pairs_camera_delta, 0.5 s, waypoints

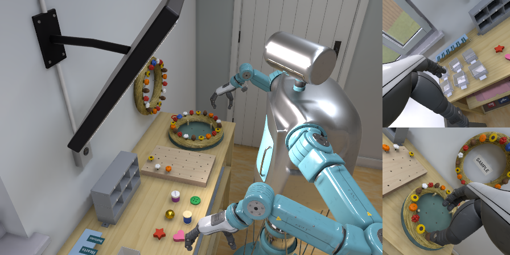R 160 -109 1654, 0 83 56, -98 -10 15, 60, tips 15 9 124, 24 84 125, 7 84 125. L 56 320 873, 1 83 56, 100 4 -6, 96, tips 15 12 123, 21 -106 124, 4 -106 125. Base. Camera 1026, -1 -83 -56

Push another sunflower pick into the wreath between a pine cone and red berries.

R: position x=+0 y=-2 z=-2 rotation rx=-0.1 ry=+0.0 rz=-0.1 grip=+1 thumb thumb_x=+0 thumb_y=+0 thumb_z=+0 index index_x=+0 index_y=+0 index_z=+0 middle middle_x=+0 middle_y=+0 middle_z=-1 | L: position x=+0 y=+0 z=+0 | base forward=+0 left=+0 turn_left=+0.0
